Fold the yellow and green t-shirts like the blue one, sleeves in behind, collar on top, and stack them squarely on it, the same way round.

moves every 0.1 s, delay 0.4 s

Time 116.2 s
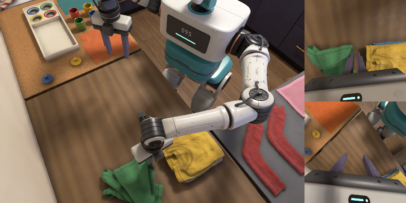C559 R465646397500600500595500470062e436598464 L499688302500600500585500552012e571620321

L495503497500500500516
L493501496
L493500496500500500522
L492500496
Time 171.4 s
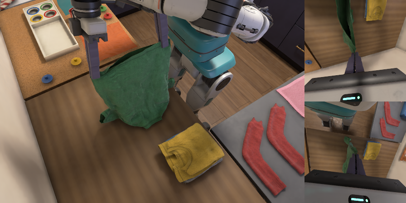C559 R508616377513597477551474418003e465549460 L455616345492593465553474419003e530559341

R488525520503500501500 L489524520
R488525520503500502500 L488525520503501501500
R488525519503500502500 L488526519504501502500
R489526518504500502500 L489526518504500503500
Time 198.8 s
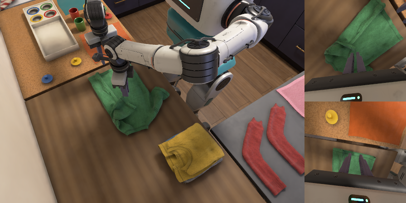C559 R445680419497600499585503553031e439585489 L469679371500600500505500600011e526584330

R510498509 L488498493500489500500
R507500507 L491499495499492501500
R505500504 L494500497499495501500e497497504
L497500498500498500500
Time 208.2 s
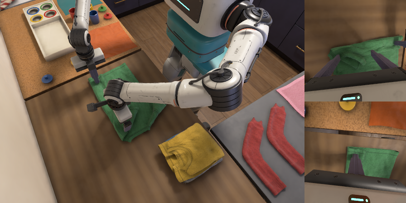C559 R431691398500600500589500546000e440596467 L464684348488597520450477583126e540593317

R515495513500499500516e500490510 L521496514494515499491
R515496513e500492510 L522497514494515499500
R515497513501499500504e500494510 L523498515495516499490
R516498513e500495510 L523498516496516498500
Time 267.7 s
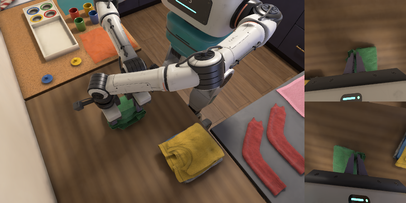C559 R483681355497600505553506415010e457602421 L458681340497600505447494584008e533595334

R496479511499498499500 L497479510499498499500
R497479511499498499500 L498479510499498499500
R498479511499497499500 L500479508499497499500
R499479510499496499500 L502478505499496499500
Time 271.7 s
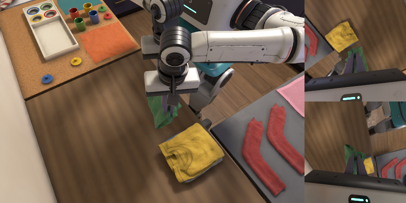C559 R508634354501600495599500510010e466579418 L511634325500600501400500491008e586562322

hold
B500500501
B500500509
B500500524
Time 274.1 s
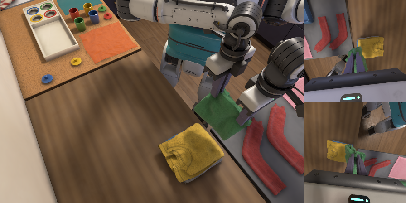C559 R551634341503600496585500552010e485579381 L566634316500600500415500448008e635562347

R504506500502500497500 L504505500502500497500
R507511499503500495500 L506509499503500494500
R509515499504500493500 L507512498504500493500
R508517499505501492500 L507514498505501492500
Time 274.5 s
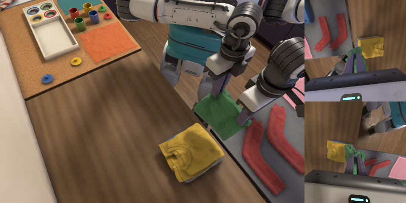C559 R551634341503600496585500552010e485579381 L566634316500600500415500448008e635562347

R507517499504501492500 L506514498505501493500
R506517499504500492500 L505515499504501493500
R505517499504500493500 L504515499503501493500
R503517499504501494500 L504514498503500493500
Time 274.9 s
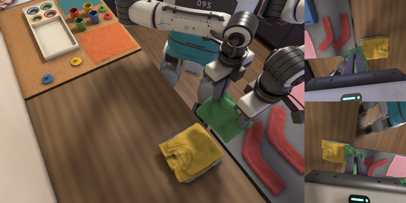C559 R554639341510600500585491552010e484584380 L569638316508600505415509448008e631563345

R503517499503501494500 L503514499503500494500
R502512500502501495500 L501510499502501496500
R501507500 L501506499501501498500
hold
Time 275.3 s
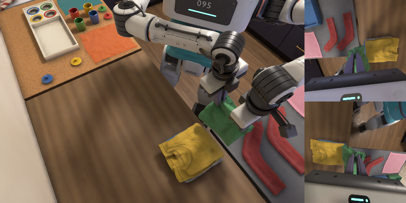C559 R557646340521597507584478550010e482592379 L571644315519598511416522451008e624565341

R500501500
hold
hold
hold
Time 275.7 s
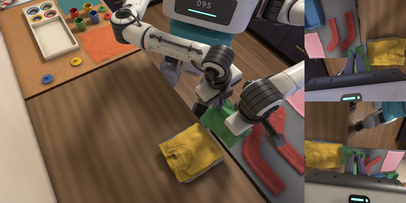C559 R558652340528596509583471548010e479598379 L572649315525596514417529453008e620567339

hold
hold
hold
hold
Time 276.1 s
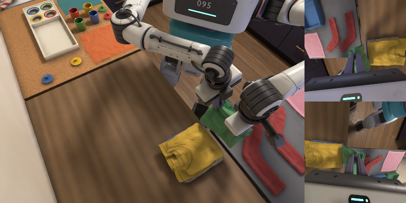C559 R558652340528596509583471548010e480598379 L572649315525596514417529453008e620567339

R502501501501502499500 L499501500501502499500
R503503501501504499500 L499502500501504499500
R504506501501506499500 L497503499501507499500
R504509501500508499500e495502501 L496505498500509499500
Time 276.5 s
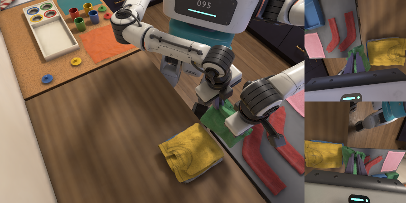C559 R558652340528596509583471548010e480598379 L572649315525596514417529453008e620567339

R501511499500508499500e493501502 L493507496500508499500
R497511497500506499500e494505501 L491509495500506500500
R492507495e493505502 L489506494
R489501494 L488502493500500500500
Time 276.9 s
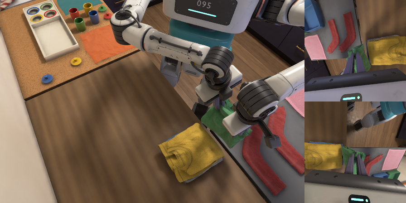C559 R559653340529595509585470543010e479599379 L571650315527595514414530458008e618568338

R487498493501498500500 L489500494500498500500
R487496493501497500500 L490499494500497500500
R487498494500497500500 L491500494500496500500
R487499493500497500500 L490501494500497500500
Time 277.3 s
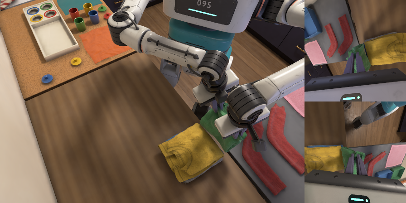C559 R558657339531595506588469535010e476600379 L568653313529595511411531466008e614569337

R487500492500498500500 L489501493500498500500
R487500492500499500500 L489502493
R487501492500499500500 L489503493500499500500
R487502493500499500500 L488504493
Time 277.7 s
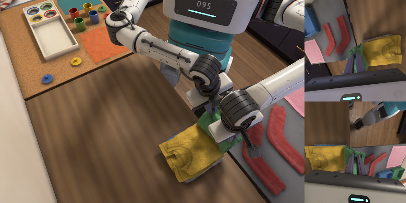C559 R552656336531595508587469538010e475600380 L563653310528595512413531462008e608571336

R487503493500499500500 L488505492500499500500
R487504492 L488506492
R488505492500499500500 L488506493499499500500
R488505493 L489507493499499500500
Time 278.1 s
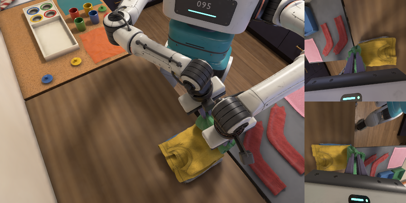C559 R546656333530595509586469540010e473601380 L558654307528595513414531460008e602574335

R488506493499499500500 L489508493
R489508493 L489509493500499500500
R490510494500499500500 L490509494
R490510494 L491510495
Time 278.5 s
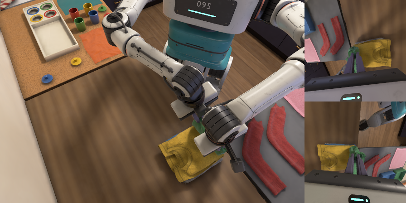C559 R540658329530595509585469542010e472602381 L553656304528595514414531459008e595577335

R491510494 L492511494
R491510495 L492511494
R491511495500499500500e500502500 L492512495500499500500
R492512495 L492512496
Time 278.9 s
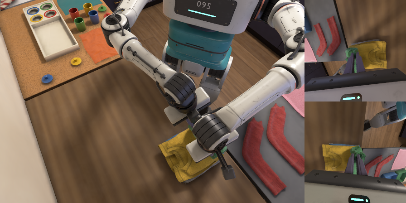C559 R535662326530595509585469543010e471604381 L548660301528595514415531458008e589582335

R493512496 L493513496
R494512496 L494514496
R495510497 L495512496
R496509498 L496510497
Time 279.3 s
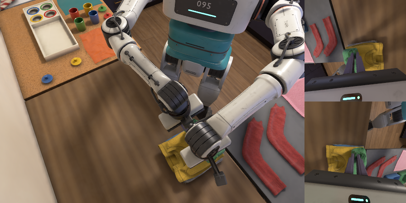C559 R531666324530595509585469543010e471606381 L545665298528595514415531457008e583587335

R497506498 L497507498499499500500
R498504499 L498505499
hold
R500501500
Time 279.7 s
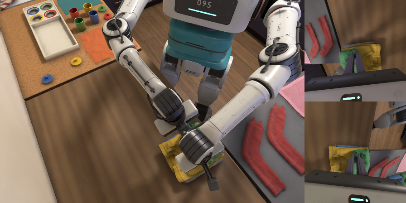C559 R529671322530595509584469544010e471608381 L542671296528595514415531457008e578592336

hold
hold
hold
hold
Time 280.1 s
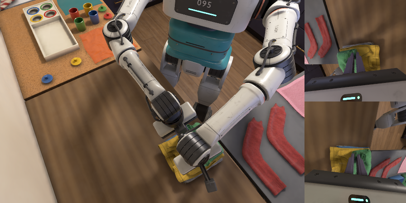C559 R528673322530595509584469544010e471609381 L541673296528595514416531456008e577594336

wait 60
R500500500501499502514 L500501500500500501516
R500500500501499503526 L500502500499500502528
R501500500499499504500 L502501500498500504500
R500499501497500506532 L502499500497499506523
R502499501496500508500 L502499501496499508500
R502499501495500509500 L502499502496500509500
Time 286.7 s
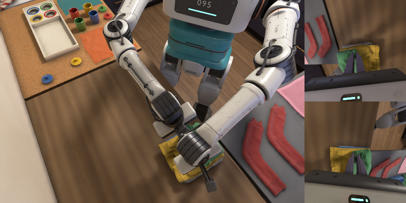C559 R528673322529595510585470544010e472609381 L541673296527595514415530456008e577594336

R502500501495500510500 L502500502496500510500
R501500501495500510500 L501501501495500510500
R498501498496499508500 L498501498495500509500
R492502495496499507500 L493502496497499507500
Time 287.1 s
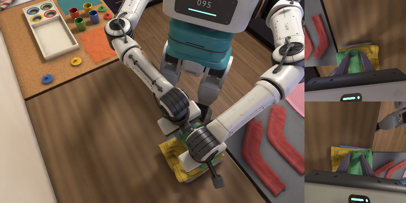C559 R528673322520598507587479545042e473607380 L542673296519598509414521454042e587588333

R486503492496499507500e502493499 L488503493497498507500e503502499
R483503490496499507500e502493499 L485503491496498508500e505504499
R482502489497498506500 L484502490496499507500
R483501489497498505500 L484501490497499505500
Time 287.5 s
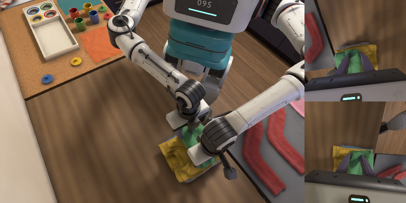C559 R528673322506600499588495547042e475603380 L542673296504600502412505454042e600583332

R482502490498499504500 L483501490498499504500
R482501490498499503500 L483501490498498503500
R483500489498499503500 L484501490499498503500
R483500489499499503500 L484500490499499503500
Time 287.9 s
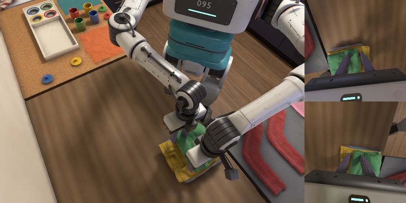C559 R522674318496600494587506549042e476601380 L536674293494600497413493451042e602585332

R483500490499499503500 L484500490498499502500
R483501490499499502500 L484500490498499502500
R483500490498499502500 L484499490498499502500
R484499490499499502494 L485499491499499502494
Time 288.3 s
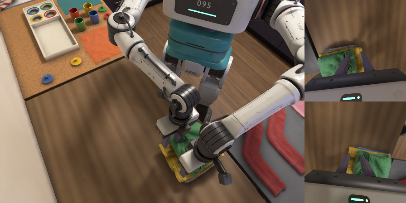C559 R514675313491599490586513550042e475601380 L529675288489599494415488450042e597588332

R488492493 L489493494
R494485496499500500490 L493485496499500500490
R497483498499500500500 L497483498499500500500
R499486499500500500488 L499486499
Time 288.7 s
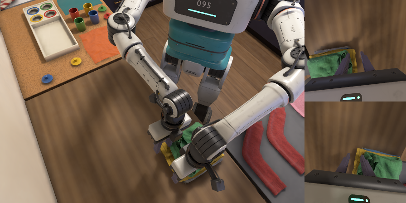C559 R506675309488599489585516551042e475601380 L521674284486599492416484449042e590591332

R500490499e502490500 L500490498
R500494500e501493500 L500493499
R500497500
R500499500 L500499500500500500497
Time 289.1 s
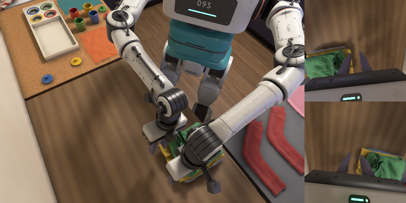C559 R503670307487598488584517551031e474599380 L518669282485598491416483449032e586590333

L500500500
hold
hold
hold
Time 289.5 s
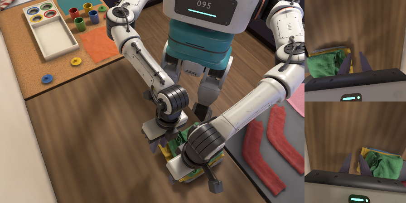C559 R503666307487598488584517551030e475597380 L518666282485598491416482449032e586589334

hold
hold
R504495503500500499493 L504495502501500499494
R509489506501500499480 L509489506501500498481
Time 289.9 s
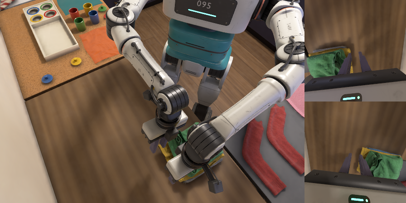C559 R503666306487598488584517551030e475597380 L518666282485598491416483449029e586589334

R518485511502500498500 L518485511502500498500
R526485515502500496470 L526486516502500497490
R530489518502500496500 L531490518502500496500
R532494520503500496500 L532494520503500496500
R533498520503500496500 L533497520503500496500
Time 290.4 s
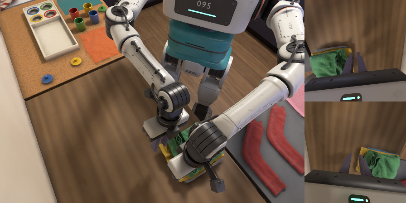C559 R504664308488599489584516551030e475596380 L520664283487599492416484448010e588587334

R533500520503500496500e505498499 L533499520503500496500
R532503520502500497500 L532503520503500496500
R531507519502500497500 L531507519502500497500
R528514517502500497500 L528514517502500497500
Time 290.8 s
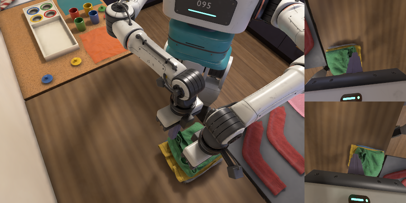C559 R517659315494599492585510552000e475594380 L532659291491599495415490448000e601580333

R523520514502500497500 L523521514502500497500e514501501
R515525509 L514525509502500498500
R506525504501499499500 L506524504501500499500
R502519501 L502519501501500499500
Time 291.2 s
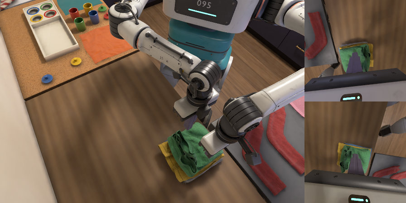C559 R531661324498600495585504552000e478594379 L547660299496600497415496448000e614576334

R501513500500500499500 L501513501
R500509501 L500509500
R500507500 L500507500
R500508500 L500508500
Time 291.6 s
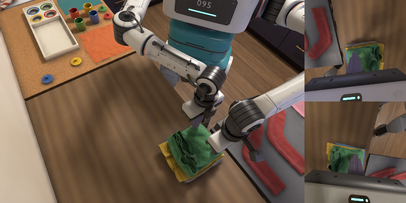C559 R538670328501600497585501552000e480600379 L553670304499600500415499448000e618578334

R500510500 L500511500e501509498
R499512500e501502500 L500512500e501512497
R500511500 L500511499e501512497
R500508500 L500508499
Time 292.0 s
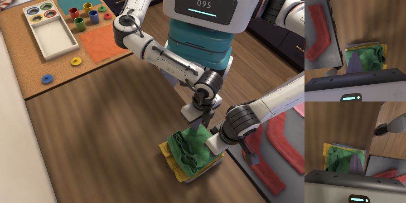C559 R539675328502600497585500552000e480603379 L554675304500600500415500448000e617580333

R500506500 L500506500
hold
hold
hold
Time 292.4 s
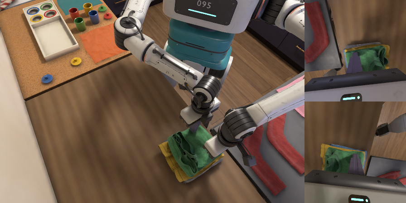C559 R538680328502600497585500552000e480604379 L553680304500600500415500448000e618585332

R499502500500500501510 L500502500499500501510
R499502499499500502521 L500502500499500502521
R498501498498500503500 L499501499499500502500
R496501498499500503531 L496501497498500502531
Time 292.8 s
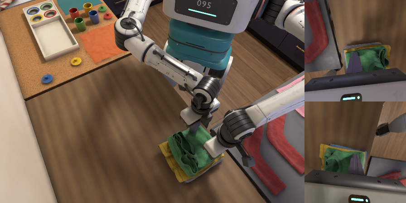C559 R539681329502600497585500552000e480605379 L553681304500600500415500447000e618586332

R494501497499500503500 L494501496498500503500
R493501496498500503540 L494501497499500503516
R493501496499500502540 L495501497
R494501497500500501537 L495501497500500500511
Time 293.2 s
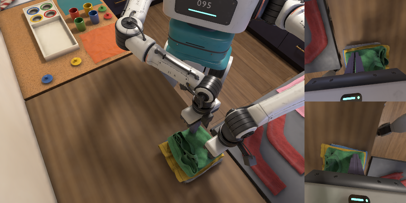C559 R538681328499600495585503552000e481604378 L553681303497600498415496448015e619585332

R495501497 L494501497
R496501497500500500511 L495502497500500500511
R495501497 L495501497
R495501497500500500512 L495501497500500500511
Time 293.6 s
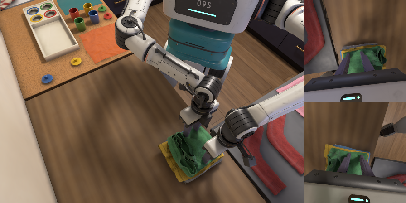C559 R535681327496600493585507552048e481603378 L551680302494600497415493448050e619586332

R494501496 L494501497
R495501496500500500511 L495502497500500500511
R494501496 L495501497
R495501497500500500511 L495501497500500500511
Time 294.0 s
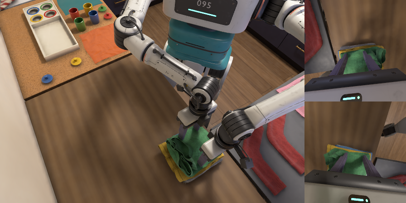C559 R533680325496600493585507552071e480603379 L549680301494600497415493447072e617586332

R494501497 L494501497
R495501497501500500511 L495501497500500500511
R495501496 L494500496
R495501497500500500510 L495501497500501500510
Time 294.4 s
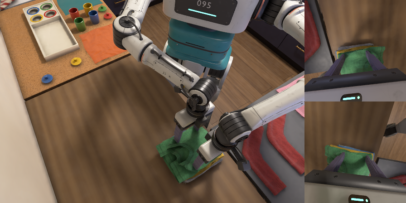C559 R531680324496600493585507552093e479603379 L546680299494600497415493447093e614587331

R494500497 L494501497
R495500497500500501511 L494501497499500500511
R494501496 L494500496
R495501496 L495501497
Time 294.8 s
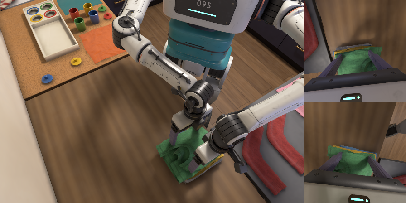C559 R529680323496600494585506552114e478604379 L544680298494600497415494447114e612587331

R494500496 L495501497500500501500
R494500497 L495500496
R496501498 L496500497
hold
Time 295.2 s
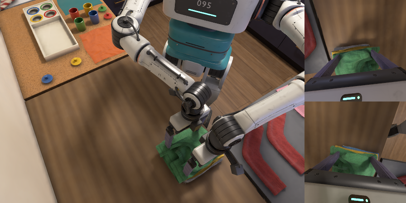C559 R527680321496600494585507552126e478604379 L542680297495600496415494448126e609588331

hold
hold
hold
hold
